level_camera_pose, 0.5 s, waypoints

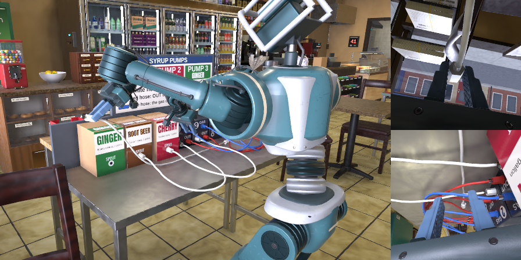R -16 384 1351, 34 82 46, -80 0 60, 35. L -328 236 983, -61 63 -48, 62 1 -78, 21. Base. Camera 1326, 0 27 96, 100 -2 0
R496596588534582546420500560035 L418559496439563452562501422021 B500500500

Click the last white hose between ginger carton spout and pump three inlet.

R488610581534582546420500560035 L395537460436552443567502426000
